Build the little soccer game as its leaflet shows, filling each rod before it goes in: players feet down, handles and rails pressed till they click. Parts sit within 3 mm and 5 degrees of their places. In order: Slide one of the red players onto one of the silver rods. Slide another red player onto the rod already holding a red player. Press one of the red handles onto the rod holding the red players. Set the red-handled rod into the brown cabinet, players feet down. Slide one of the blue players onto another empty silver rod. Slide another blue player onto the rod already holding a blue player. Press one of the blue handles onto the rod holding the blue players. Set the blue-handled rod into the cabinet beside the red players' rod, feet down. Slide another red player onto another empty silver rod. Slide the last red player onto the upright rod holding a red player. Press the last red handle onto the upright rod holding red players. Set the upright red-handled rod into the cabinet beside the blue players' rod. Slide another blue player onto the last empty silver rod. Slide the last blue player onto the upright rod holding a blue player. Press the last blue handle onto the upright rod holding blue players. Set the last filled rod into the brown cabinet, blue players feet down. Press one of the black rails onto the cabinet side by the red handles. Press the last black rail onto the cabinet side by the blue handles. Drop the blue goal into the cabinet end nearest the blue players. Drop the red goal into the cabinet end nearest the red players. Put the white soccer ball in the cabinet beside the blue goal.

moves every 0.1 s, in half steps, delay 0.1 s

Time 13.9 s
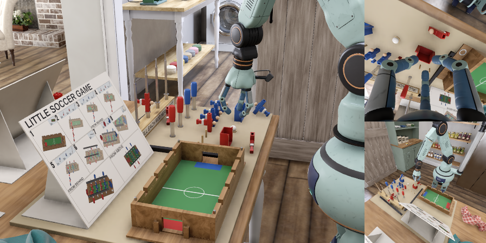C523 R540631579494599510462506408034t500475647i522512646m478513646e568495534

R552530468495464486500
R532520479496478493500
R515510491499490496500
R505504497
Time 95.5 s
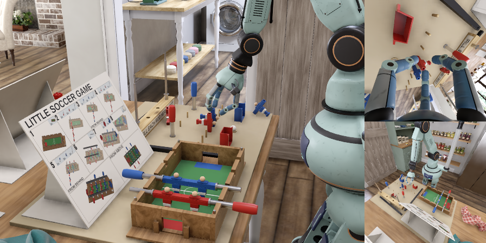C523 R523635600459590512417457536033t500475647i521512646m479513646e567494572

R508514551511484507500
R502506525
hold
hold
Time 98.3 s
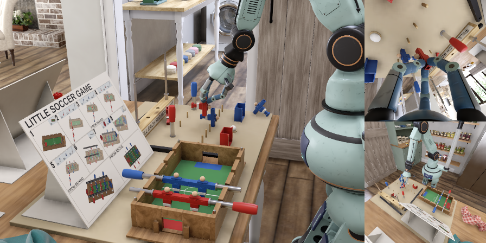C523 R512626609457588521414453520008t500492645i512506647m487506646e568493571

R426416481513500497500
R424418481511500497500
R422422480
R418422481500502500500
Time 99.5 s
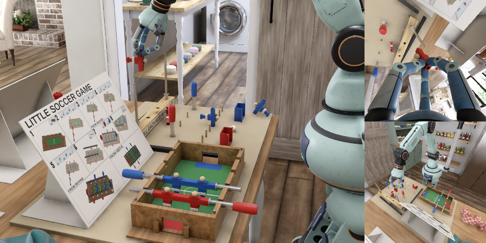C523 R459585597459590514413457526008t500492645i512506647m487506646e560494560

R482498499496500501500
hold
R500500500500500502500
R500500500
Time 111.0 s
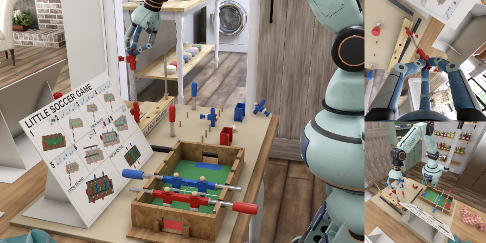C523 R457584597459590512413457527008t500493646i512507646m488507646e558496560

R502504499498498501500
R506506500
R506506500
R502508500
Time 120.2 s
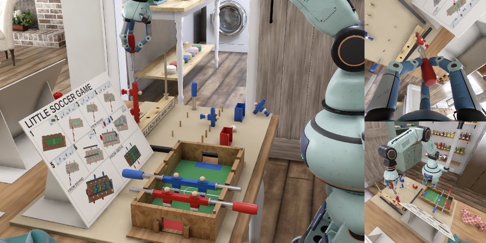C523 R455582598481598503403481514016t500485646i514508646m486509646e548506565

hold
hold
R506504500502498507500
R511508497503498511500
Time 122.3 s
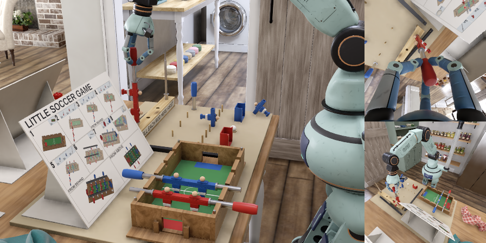C523 R456593598477597502404477513015t500486645i514508645m486509645e548507565

R500528500
R500528500
R500524500
R498514500
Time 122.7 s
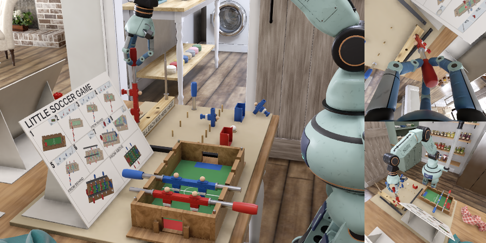C523 R456593598477597502404477513015t500487644i514509645m486510645e548506565

R498502500
R498488500
R498476500
R500478500
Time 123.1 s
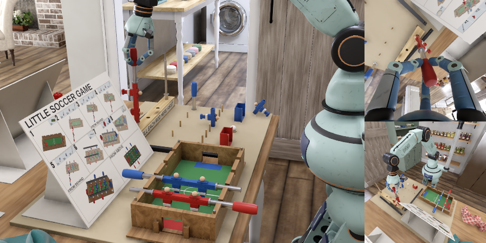C523 R456592598478598502403478514015t500486645i514508645m486509645e548506565

hold
R500496500
hold
hold
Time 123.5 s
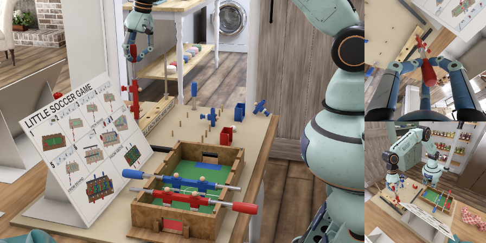C523 R456590597478598502403478514015t500486645i514508645m486509645e548506565

hold
R500504500
R500508500
R500512500
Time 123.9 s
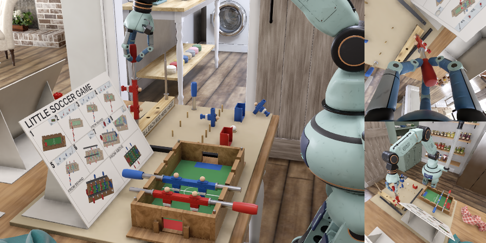C523 R456590597478597502403478513015t500486645i514508645m486509645e548506565

R500514500t500521488i473485482m525485482
R500510500t500507496i490494495m510494495
R502504500t500499500i501500500m499500500
Rt500497500i502502500m497501500
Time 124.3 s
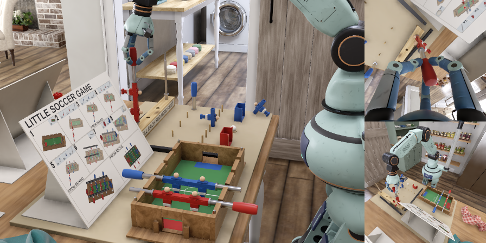C523 R456592598478598502403478513017t500485645i515508646m486510645e548507565

R500500500t500496500i503503500m496502500
Rt500487500i510507500m489506500
Rm490505501
Rt500491501i507504501m493503501
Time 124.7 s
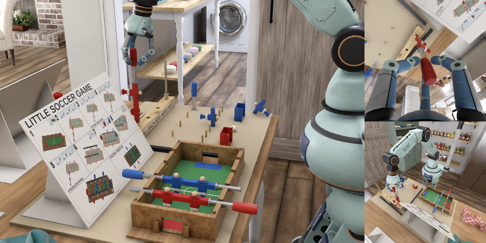C523 R456592598478597502403478513033t500476646i521512646m479513646e548506565

hold
hold
R502498500
R506492500
R513486497
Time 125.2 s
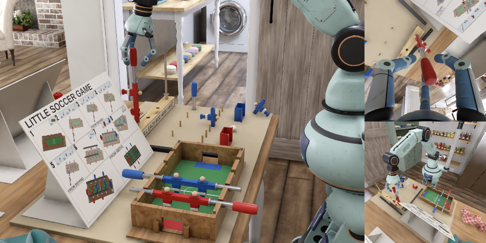C523 R457592598478597502403478513044t500470647i526515647m474515646e548506565

R524472496500502500500
R531462493501506502500t500501500i498499500m501499500
R536466488502514509500i499499500
R537480485502522515500
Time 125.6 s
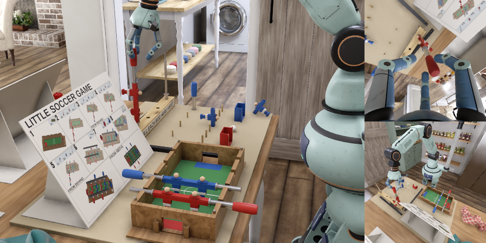C523 R463585596475597504405474519042t500471647i525514647m475514646e556498562

R533496486503530521500
R528512487501538527500
R525526492499540529500
R521532497497540530500
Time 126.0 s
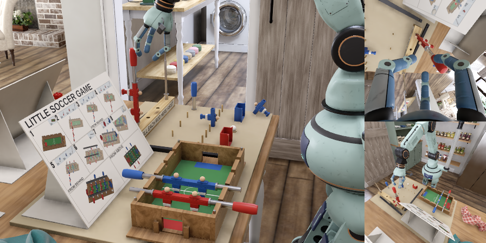C523 R468586594461591512417460538042t500471647i525514647m475514646e564491558

R516536500494538532500
R514536502492536533500
R512536503490534532500
R509538504489534534500
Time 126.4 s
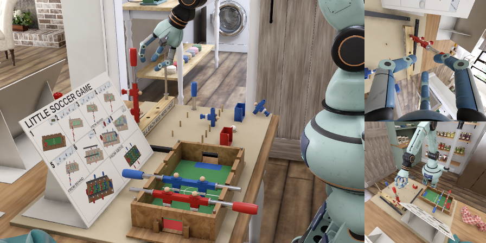C523 R471594594445581521443446561042t500471647i525514647m475514646e569488556

R507538504487532534500
R507540504483530535500
R505538503480528536500
R503540503480528538500
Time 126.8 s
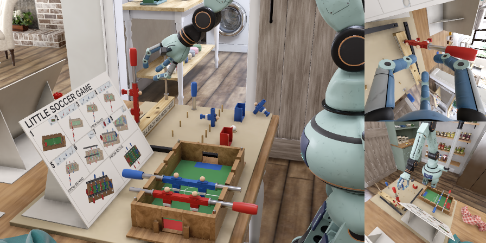C523 R472602595432568527474443578042t500471647i525514647m475514646e566490558

R501538502478526540500
R499538504476522539500
R497538503476520539500
R496540501473518541500
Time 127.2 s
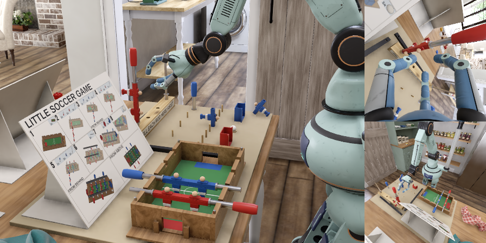C523 R472610596420552530504455589042t500471647i525514647m475514646e557497562

R494538500473516541500
R490536499471514542500
R486534497470510544500
R485532494473506541500
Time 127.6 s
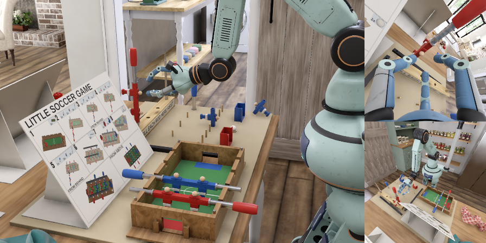C523 R470617596410532530525481595042t500471647i525514647m475514646e545510568

R489524495480504532500
R492514498488502522500
R496506499495500511500
hold
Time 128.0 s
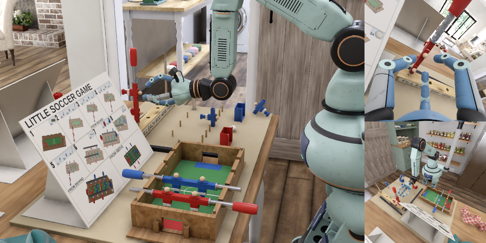C523 R468621595406518529530499596042t500471647i525514647m475514646e537523572

hold
R493500502
R486502505500498500500
R475504508500496500500
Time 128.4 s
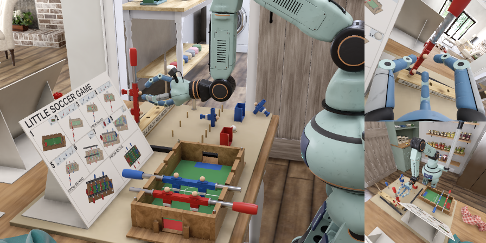C523 R466621595406517528529500596042t500471647i525514647m475514646e536525572

R466504512500494500500t500505500i495498500m504498500
R464506513
R468506511t500505500i495497500m504498500
R478504507t500505500i495497500m504498500
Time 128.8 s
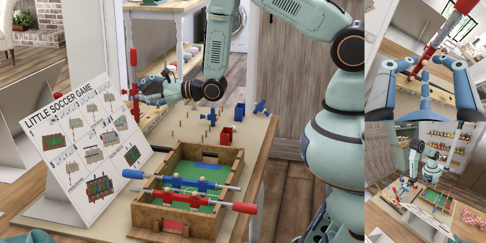C523 R459622598405517526526500596034t500475647i522513647m478513646e536526573

R486502505t500505500i495497500m504498500
R493502502t500505500i495497500m504498500
Rt500505500i495497500m504498500
Rt500505500i495497499m504498500
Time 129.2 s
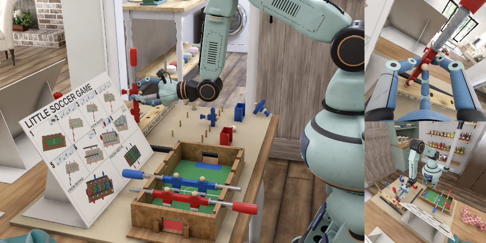C523 R457623598405517526526500596023t500481647i516509647m482510646e535528573

Rt500500499i499499499m504498500
Rt500499499m504497500
Rm505497499
Rm505497500
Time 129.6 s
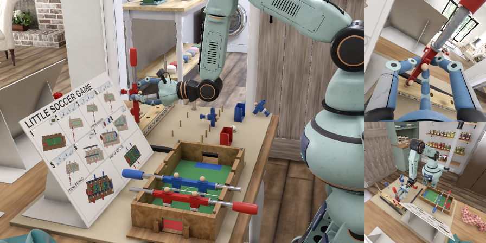C523 R457623598405517526526500596020t500480647i515509647m486509647e535528573

Rm505497500
Rt500504499i495497498m504497498
Rt500512495i486492492m514491491
Rt500519490i477487485m522486483
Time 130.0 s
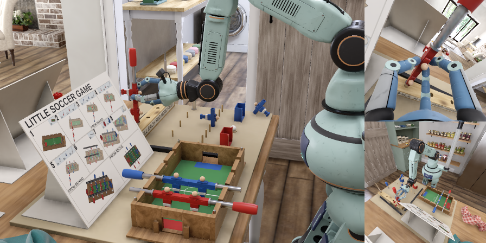C523 R457623598405517526526500596013t500481646i511507645m491507646e535528573

Rt500521489i479487485m522485482
Rt500521489i482487487
R500498500
R500490500
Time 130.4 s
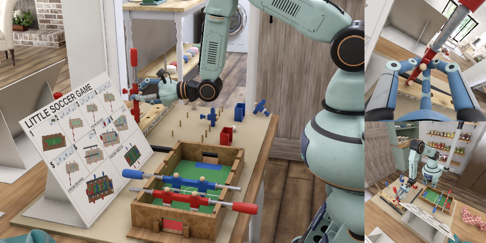C523 R457623598405517526526500596007t500482646i506506643m495506644e535528573

R500480500i483488487
R500464500
R500448498
R503440497502498499500
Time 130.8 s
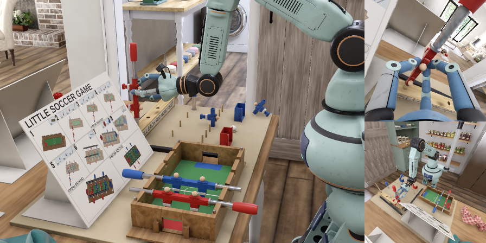C523 R457616598405517526526500596007t500482646i506506643m495506644e538521572

R506440491505496495500
R517450475514492485500
R525460457522484477500
R533474442528478470500
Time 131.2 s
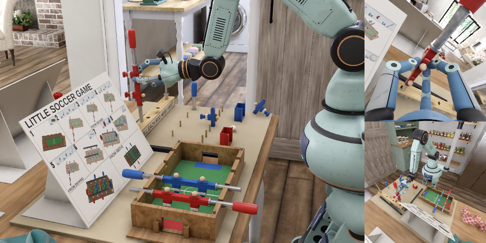C523 R459606595405522523522491597007t500482646i506506643m495506644e544511569

R540486434534474465500
R540498432534470465500
R540504434533468467500
R540508434535466468500
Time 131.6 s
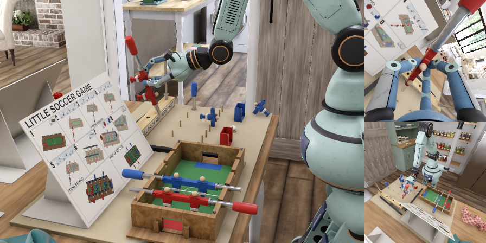C523 R468604580409541512497464593007t500482646i506506643m495506644e555499561

R537512435535464470500
R537514437534464471500
R536516439534462471500
R534516440532460473500
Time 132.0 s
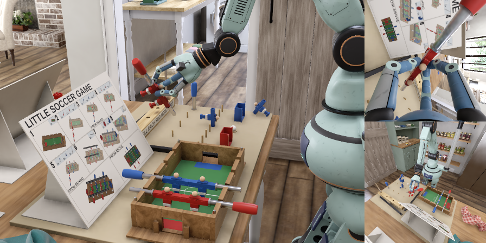C523 R477608564420560502460444572007t500482646i506506643m495506644e563491554

R533518442531460475500
R533520442531458477500
R531520444531458477500
R530520446531456477500
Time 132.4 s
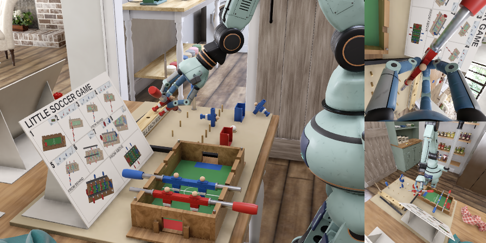C523 R484612553431572496435440546007t500482646i506506643m495506644e566489550

R530522446528456478500
R530522448528454478500
R529522450528454480500
R527524449527454482500
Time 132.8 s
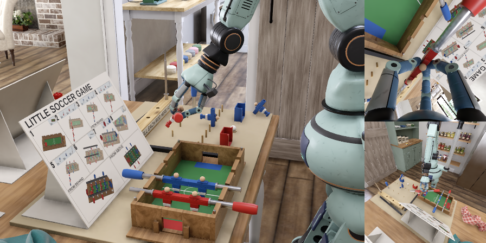C523 R492617540447584492415447502007t500482646i506506643m495506644e567488544

R527526449528454480500
R527526451528454480500
R527526451525452482500
R529526452525450484500
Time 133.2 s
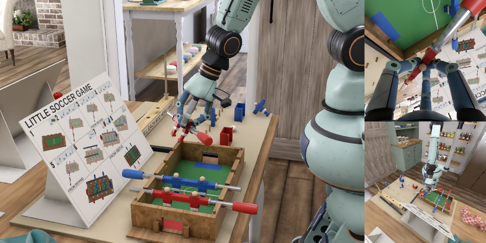C523 R497622531460591494415460466007t500482646i506506643m495506644e565489540

R528526454525452484500
R526528455525452484500
R524530454525450482500
R523530456525452482500
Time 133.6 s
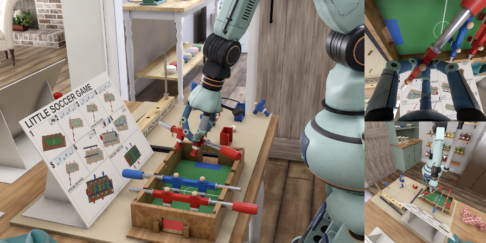C523 R504629520475597501433483427007t500482646i506506643m495506644e560492532

R523528456523452483500
R523528458523452483500
R521528464522456485500
R515520475515470489500
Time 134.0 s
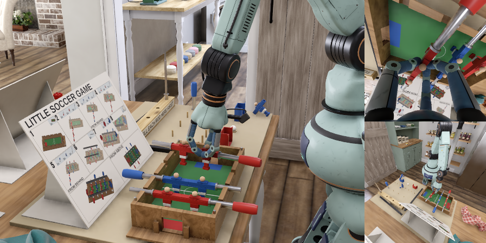C523 R509635512484598510458502409007t500482646i506506643m495506644e557496525

R510512484510480494500
R504504493505490497500
R501500496
hold
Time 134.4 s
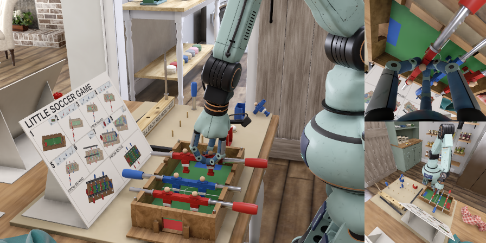C523 R511637509486598515471510405007t500482646i506506643m495506644e555499520

hold
hold
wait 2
R500502500502500500500
R500508500503500503500
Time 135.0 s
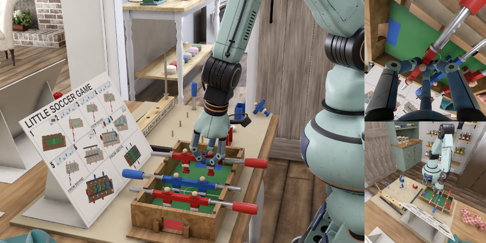C523 R511638509486598515471510405007t500482646i506506643m495506644e554499520

R502516500505498503500
R502520500505498503500
R500522498503500505500
R500522498503500503500
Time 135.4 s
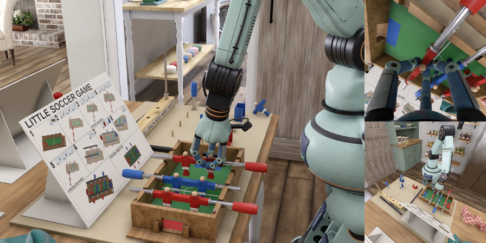C523 R511641509484597518471513405007t500482646i506506643m495506644e553501518

R502516499
R500510500
R501508502
R501508504
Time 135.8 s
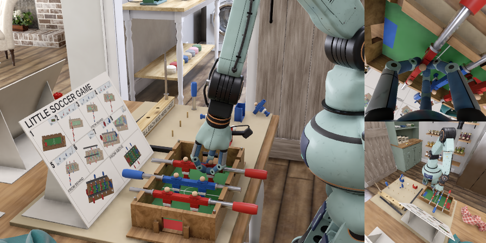C523 R511645509483597519471514405007t500482646i506506643m495506644e550504516

R501506504
R501506502
Ri484486487
hold
